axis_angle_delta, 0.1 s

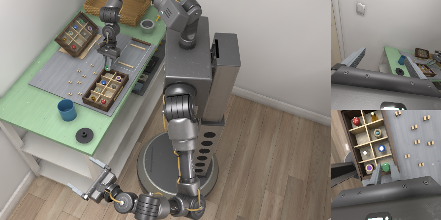R 438 -214 98, 15 34 -93, 92 -40 0, 23. L 419 473 285, 85 -52 -7, -52 -85 7, 110. Base. Camera 145 936 1401, -2 -56 -83, -100 -3 4

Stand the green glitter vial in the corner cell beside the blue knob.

right position: -0.3 0.6 -1.0; rotation: -0.03 -0.02 1.00 2.2; gripper: 1.9
left position: 0.0 0.0 0.0
base: 0.0 0.0 0.0
